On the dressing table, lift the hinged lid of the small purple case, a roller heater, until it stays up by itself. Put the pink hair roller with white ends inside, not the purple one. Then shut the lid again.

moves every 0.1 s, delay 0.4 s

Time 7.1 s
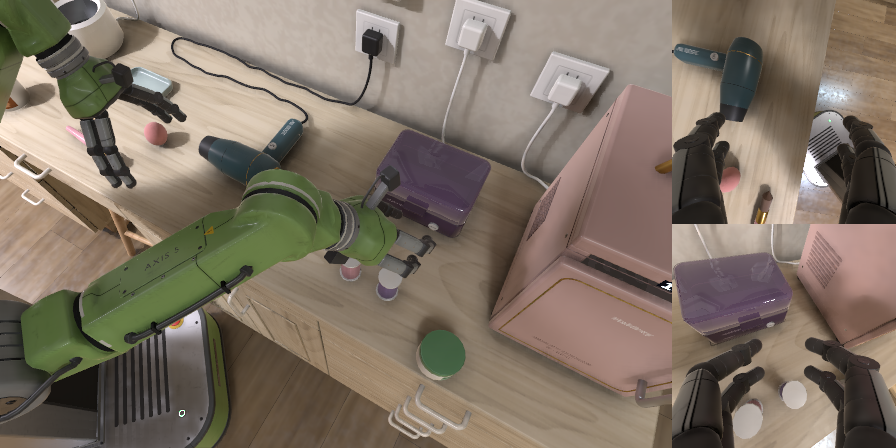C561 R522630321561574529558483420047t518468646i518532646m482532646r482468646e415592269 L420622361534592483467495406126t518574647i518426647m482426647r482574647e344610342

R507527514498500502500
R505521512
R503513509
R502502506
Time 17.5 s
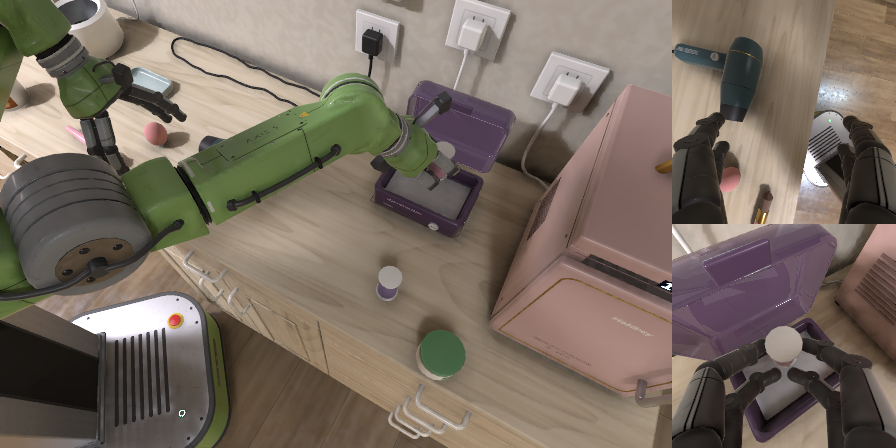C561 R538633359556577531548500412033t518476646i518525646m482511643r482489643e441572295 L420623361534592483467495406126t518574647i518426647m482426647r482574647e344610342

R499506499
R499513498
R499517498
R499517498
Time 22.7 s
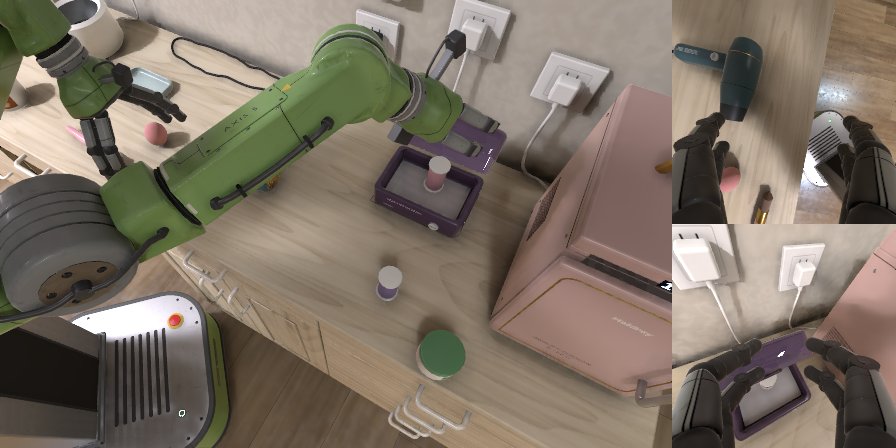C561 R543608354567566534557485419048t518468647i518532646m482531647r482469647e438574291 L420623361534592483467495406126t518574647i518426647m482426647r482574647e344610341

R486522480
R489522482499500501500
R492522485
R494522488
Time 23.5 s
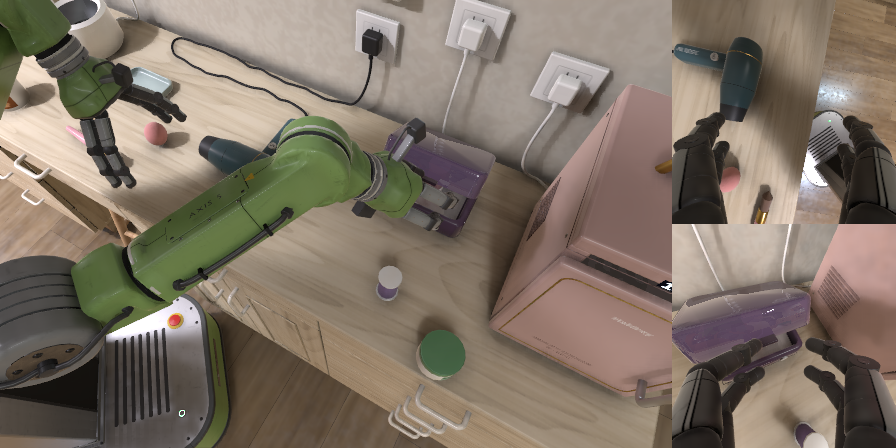C561 R531627337562572531558484420048t518468647i518532646m482531647r482469647e426589279 L420622361534592483467495406126t518574647i518426647m482426647r482574647e344610342

R497516496
R498512497
R499506498
R499503499
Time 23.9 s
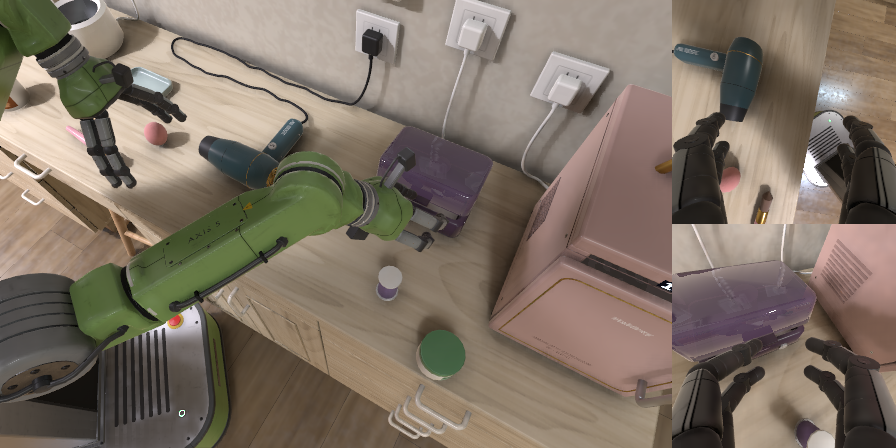C561 R529636334563571531558483420048t518468647i518532646m482531647r482469647e423594276 L420622361534592483467495406126t518574647i518426647m482426647r482574647e344610342

R499502499
R499502500
R499502499
R499501499
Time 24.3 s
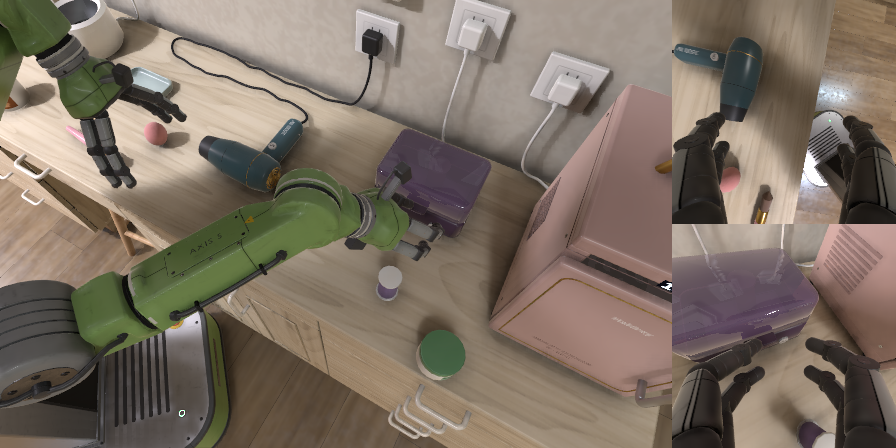C561 R529641333563571531558484420048t518468647i518532646m482531647r482469647e422596275 L420622361534592483467495406126t518574647i518426647m482426647r482574647e344610342

R499501499
hold
hold
R497493496t500494500i500505500m500506500r500494500
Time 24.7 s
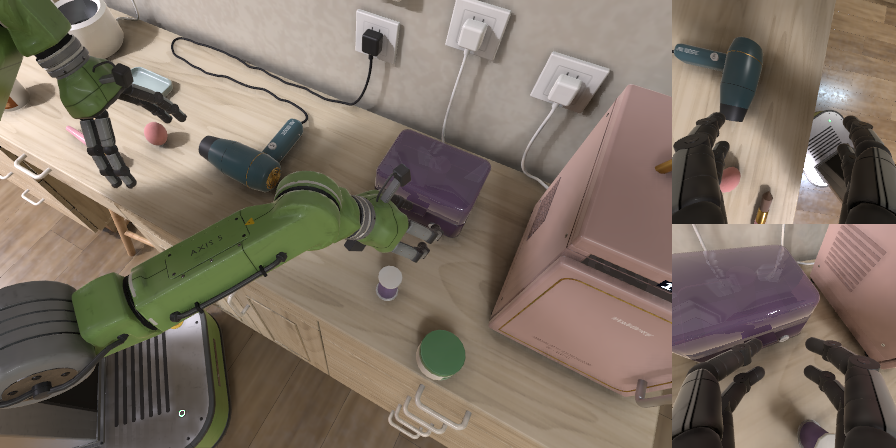C561 R529642333563571531558484420048t518468647i518532646m482531647r482469647e422596275 L420622361534592483467495406126t518574647i518426647m482426647r482574647e344610342

R495485492t500486500i500511500m500511500r500489500
R490475485500501500500t500486500i500513500m500513500r500487500
R486469480500503500500t500491500
R482464476500504500500t500497500
R481463474500505500500
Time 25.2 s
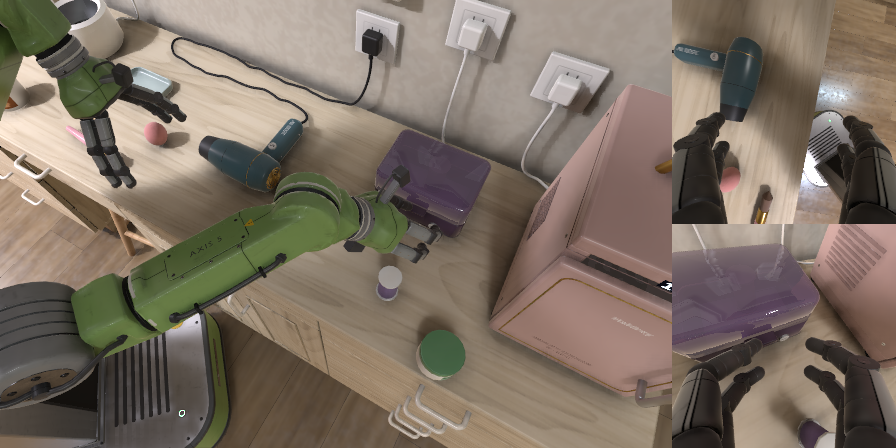C561 R528641332563571531558484420049t518468647i518532646m482532647r482468647e421596275 L420623361534592483467495406126t518574647i518426647m482426647r482574647e344610342

R481464474500505500500
R482467476499505500500
R485474482
R490482488500502501500
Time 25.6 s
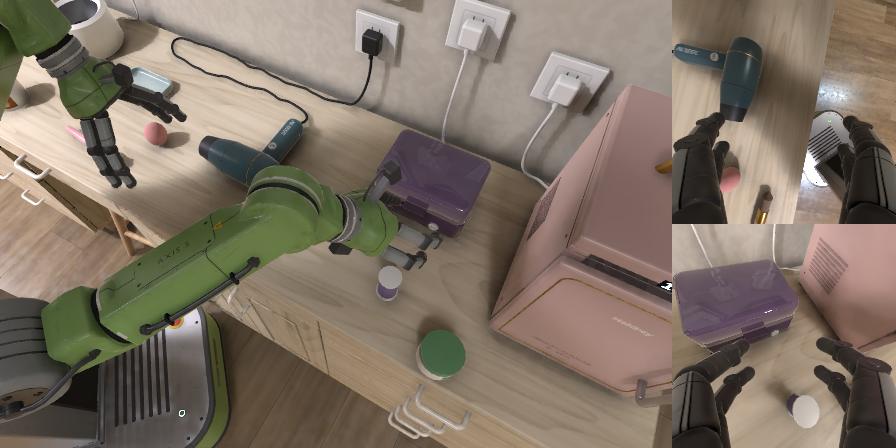C561 R523629325564571529555484418074t518454647i518545646m482544647r482456647e415597271 L420623361534592483467495406126t518574647i518426647m482426647r482574647e344610342

R495491493500502501500
hold
hold
R499499500
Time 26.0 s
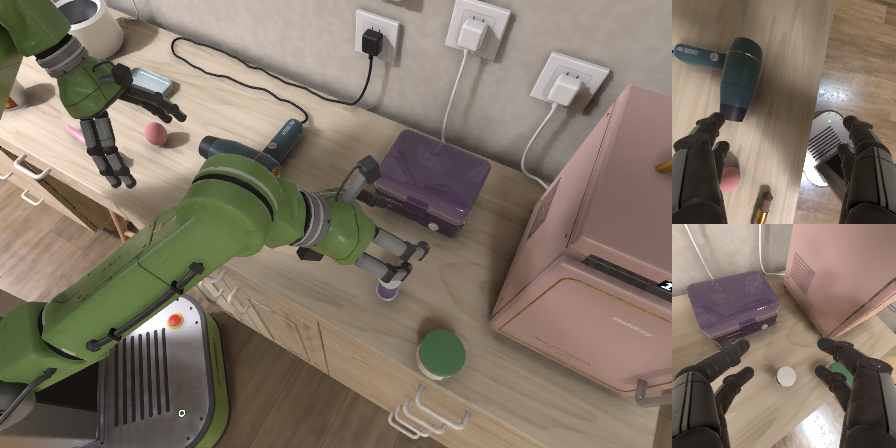C561 R515616315566571525550483415075t518454647i518545646m482545647r482455647e409596267 L420622361534592483467495406126t518574647i518426647m482426647r482574647e344610342

hold
hold
hold
hold
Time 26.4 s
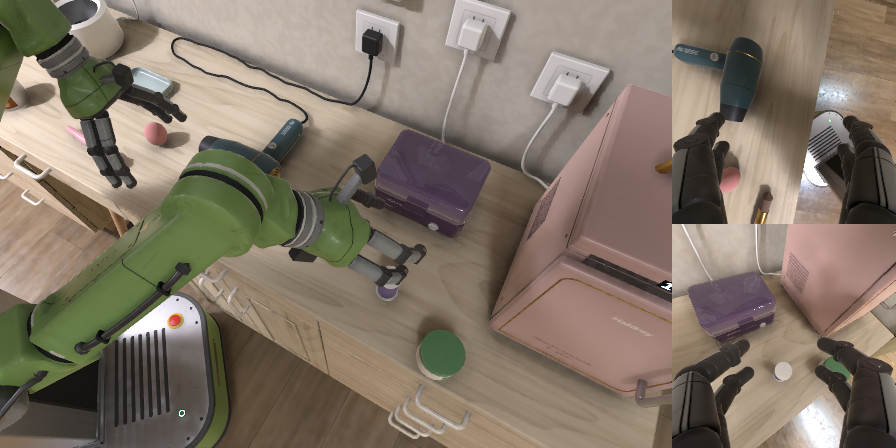C561 R514614314566571524549484414075t518454647i518545646m482545647r482455647e408596266 L420623361534592483467495406126t518574647i518426647m482426647r482574647e344610342

hold
hold
hold
hold
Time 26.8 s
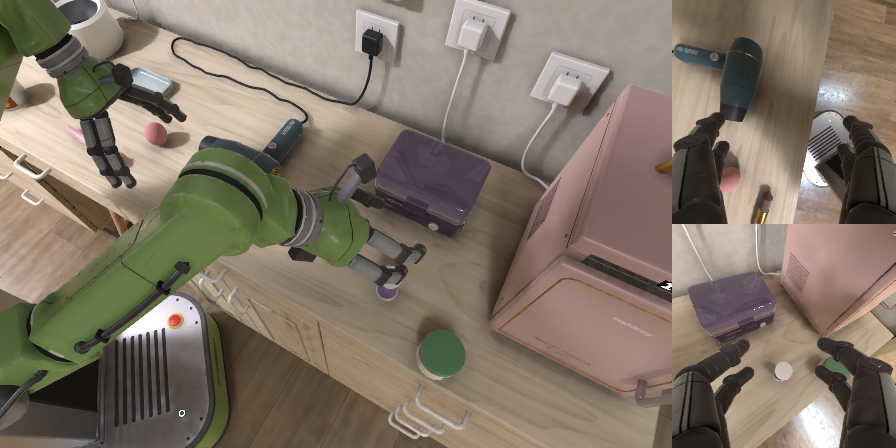C561 R514614314566571524549484414075t518454647i518545646m482545647r482455647e408596266 L420622361534592483467495406126t518574647i518426647m482426647r482574647e344610342

hold
hold
hold
hold
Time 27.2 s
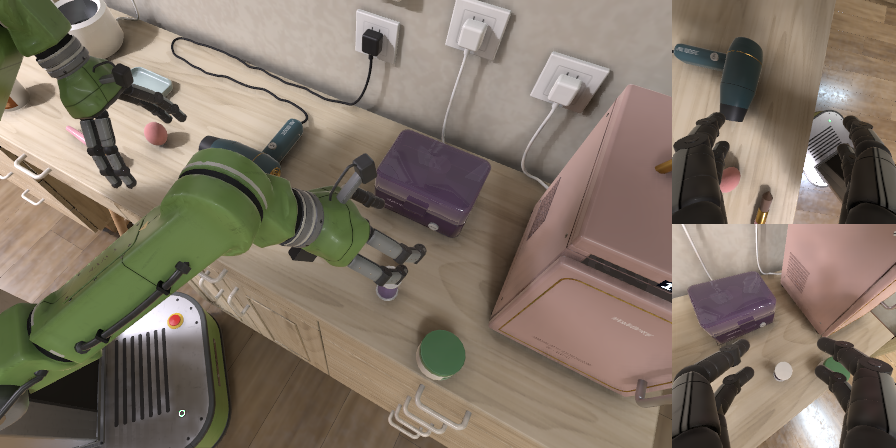C561 R514614314566571524549484414075t518454647i518545646m482545647r482455647e408596266 L420623361534592483467495406126t518574647i518426647m482426647r482574647e344610342

done
